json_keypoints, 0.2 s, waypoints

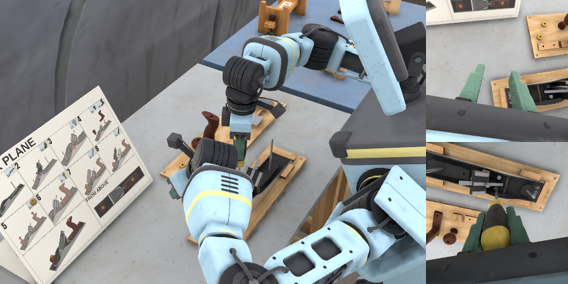R 426 118 194, 0 2 -100, -46 89 2, 29. L 473 290 181, 53 -20 -82, -34 -94 1, 38. Base. Camera -51 990 1025, 42 -65 -63, -84 -54 0
{"right": {"points": [426.8, 115.6, 314.2, 437.6, 96.0, 193.8, 415.1, 139.6, 194.7]}, "left": {"points": [409.3, 314.1, 279.2, 463.2, 262.7, 180.7, 483.3, 317.5, 180.4]}, "base": [0.0, 0.0, 0.000]}

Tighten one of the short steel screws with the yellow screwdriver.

{"right": {"points": [426.5, 115.7, 316.2, 430.9, 108.9, 196.1, 421.8, 126.7, 196.4]}, "left": {"points": [410.0, 313.6, 278.5, 463.8, 262.1, 180.0, 483.9, 316.9, 179.7]}, "base": [0.1, 0.4, 0.000]}
